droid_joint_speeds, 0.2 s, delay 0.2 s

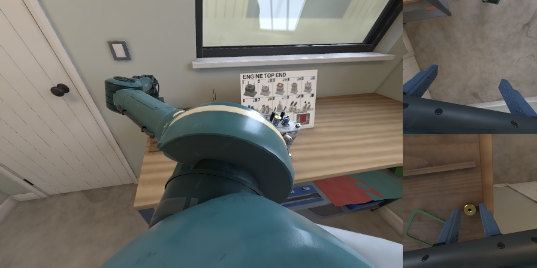R joints 93 24 108 51 -105 -77 -11, 429 -650 30, 0 0 -100, 88 47 0, 34. L joints 114 18 -99 80 -67 93 -119, 488 53 224, 0 0 -100, 0 100 0, 110. Torso joints 367. Base. Head -77 40. Camera 48 -83 455, 17 -75 -64, -98 -22 0

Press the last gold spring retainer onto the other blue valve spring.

[-0.01, 0.00, 0.00, 0.00, 0.00, 0.01, 0.00, 0.69, 0.00, 0.00, 0.00, 0.00, 0.00, 0.00, 0.00, 0.00, 0.000, 0.000, 0.000, 0.00, 0.00, 0.00]
